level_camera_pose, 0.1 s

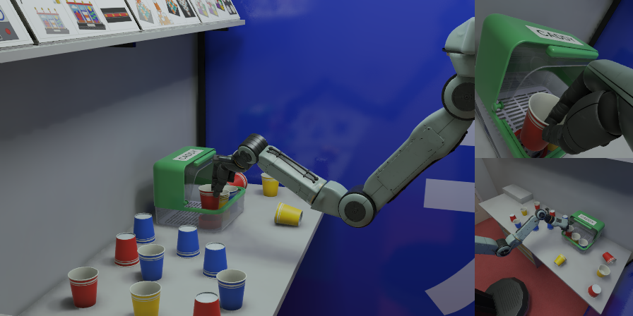R -64 607 1849, -29 94 19, -24 -26 94, 0, tips 19 49 148, 23 64 150, 8 54 76, -13 51 67. Base. Camera 742, 0 26 97, 100 -1 0
R484652712471594519476474594000t500500500i500500500m500500500r500500500 B500500500

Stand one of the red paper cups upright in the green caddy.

R484658712471594519476474593000t502509497i501491497m500499501
